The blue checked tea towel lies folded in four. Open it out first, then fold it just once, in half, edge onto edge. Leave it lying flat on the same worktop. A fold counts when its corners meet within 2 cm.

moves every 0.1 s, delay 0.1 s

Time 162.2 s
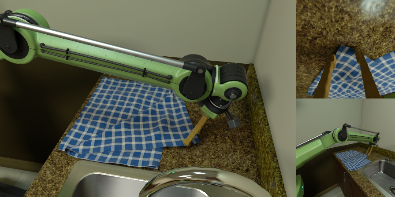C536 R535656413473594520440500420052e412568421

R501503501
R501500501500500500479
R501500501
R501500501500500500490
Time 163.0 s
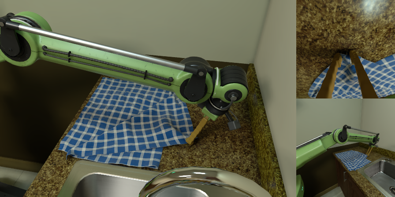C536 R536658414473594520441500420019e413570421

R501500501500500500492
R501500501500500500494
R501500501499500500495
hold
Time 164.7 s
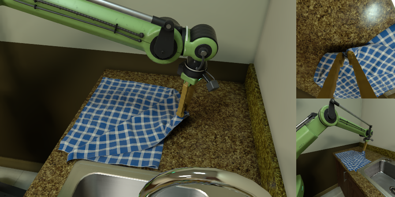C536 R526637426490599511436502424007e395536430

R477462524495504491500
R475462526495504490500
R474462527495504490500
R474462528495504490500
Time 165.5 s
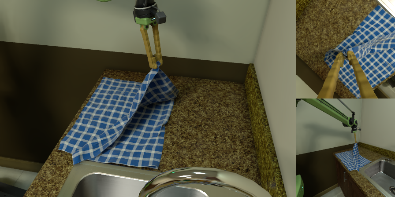C536 R505606449520598495429511430007e355502443

R470492532496504489500
R469511532496504490500
R471526531496504490500
R471531530496503489500
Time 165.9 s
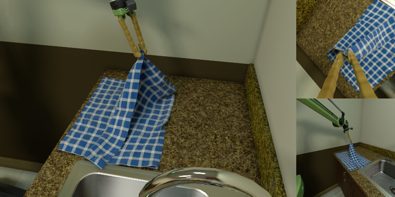C536 R492606462535593486427518434007e338495446

R472532529496503489500
R473534529497503490500
R474535529497503490500
R473535528497504490500
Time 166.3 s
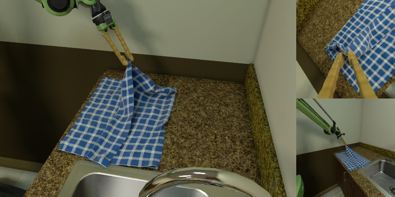C536 R481621475550584479428527436007e332494451

R474535527497504490500
R475536526497503490500
R476536524498502492500
R478534523499502495500
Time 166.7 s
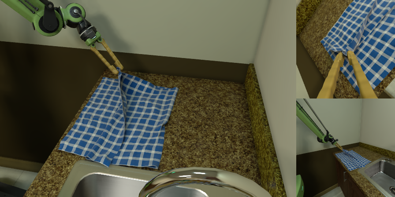C536 R470637487562573472430536438007e337496459

R481531520499501498500
R485527516
R488522512
R490517509
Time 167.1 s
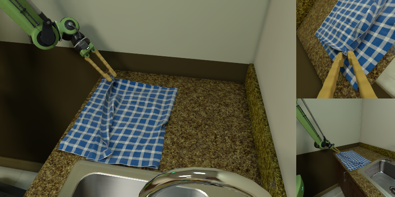C536 R463651494565570470431538438007e345502470

R493511506
R496504503
hold
hold
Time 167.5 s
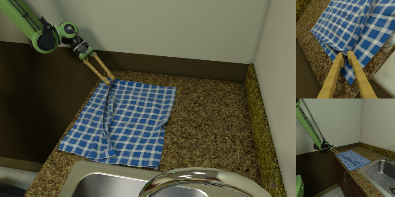C536 R460655496564570470431537438007e348504473

hold
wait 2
R498500501
hold
hold
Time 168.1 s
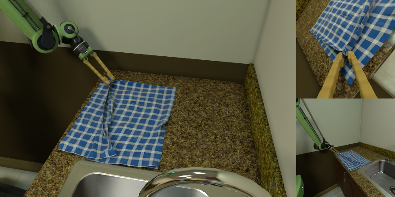C536 R460655496564571471431537438007e348504473

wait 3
R505490500501500502500
R512481499503500505500
R519472497504500508500
R525465498505500510500
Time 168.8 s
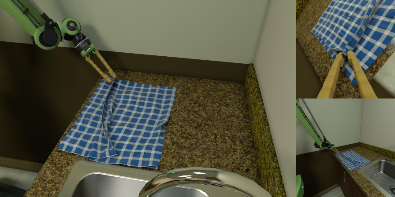C536 R463651496561574472429536439007e346502470

R529458498506500512500
R531452497506500513500
R531449497506500513500
R530448497506499512500
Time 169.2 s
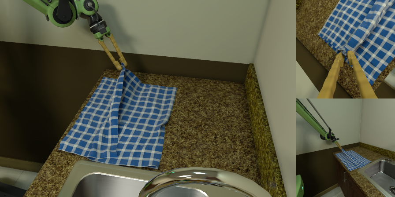C536 R476634495546586478423526442007e341498461

R529449497506499511500
R528451497505500510500
R525455497505500509500
R522460498504500509500
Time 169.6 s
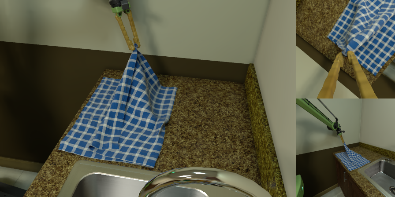C536 R489611493528595487419516444007e344498457

R518466498503500507500
R516472500503500506500
R511478499503500504500
R509484499502500503500
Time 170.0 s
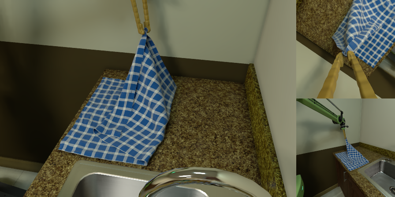C536 R497596492516598492417509445007e351502456

R504491500
hold
R499499501
hold
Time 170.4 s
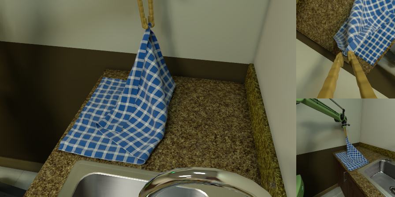C536 R500592492513599494417507445007e354503456

hold
hold
hold
hold
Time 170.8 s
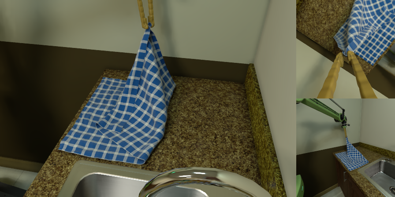C536 R500592492513599494417508445007e354503456

hold
hold
hold
hold
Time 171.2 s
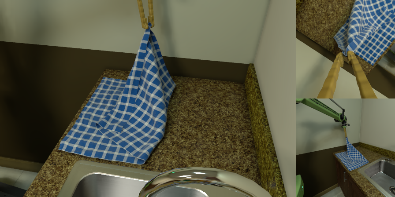C536 R500592492513599494417508445007e354503456

hold
R498493499
R497488498
R496487497
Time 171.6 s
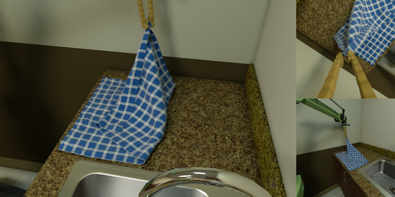C536 R500591492513599494417508445007e354503456

R497489498
R498493499
hold
hold
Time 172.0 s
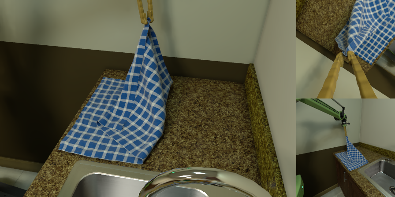C536 R499587491513599494417508445007e352502456

hold
hold
hold
hold
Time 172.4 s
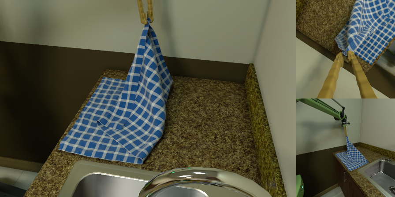C536 R499587491513599494417508445007e352502456

hold
hold
R492505503
R484513506499499498500
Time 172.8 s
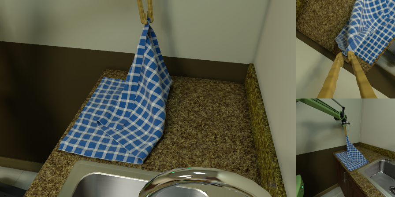C536 R499587491513599494417508445007e352502456

R476521509499499496500
R472526510498499495500
R472530510497498493500
R472532509497497491500
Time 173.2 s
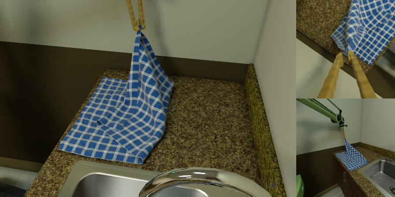C536 R490596494518598493418511443007e344498455

R474532508496497489500
R475533508496497489500
R476535508496498490500
R477536507496498490500
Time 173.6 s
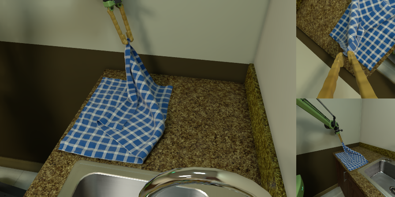C536 R479611497534593488423520439007e335495455

R478535507496497490500
R477535507496497490500
R476536506495498490500
R477537506495498490500
